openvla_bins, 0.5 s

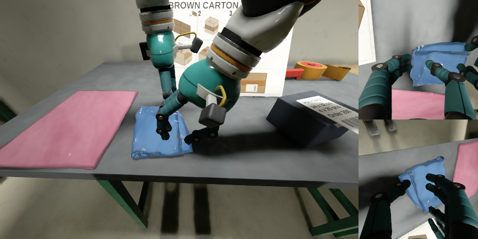R -1 30 258, -40 66 63, -91 -38 -18, 31, tips 0 -25 145, 12 24 147, -12 23 147. L -24 -55 333, 9 75 65, 7 65 -76, 30, tips 0 24 146, 12 -23 147, -12 -23 147. Base. Head -7 40. Camera 235, 0 -76 -65

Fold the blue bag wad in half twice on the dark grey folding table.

130 128 132 128 128 128 63 128 128 128 128 128 128 128 128 128 128 130 131 129 125 132 47 128 124 127 128 132 127 128 131 127 128 128 128 128 128
